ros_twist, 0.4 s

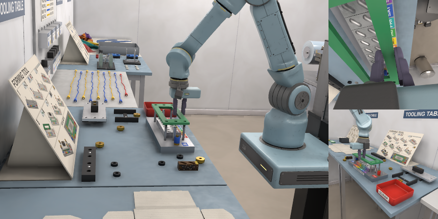R 456 -44 96, 0 0 -100, -100 -3 0, 18. Base. Camera 748 1255 480, -18 -94 -27, -98 17 7

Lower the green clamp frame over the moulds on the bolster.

twist: {linear: {x: 0.000, y: -0.001, z: -0.024}, angular: {x: 0.00, y: 0.00, z: 0.00}}
gripper: {position: 0.000}
cmd_vel: {linear: {x: 0.000, y: 0.000}, angular: {z: 0.000}}
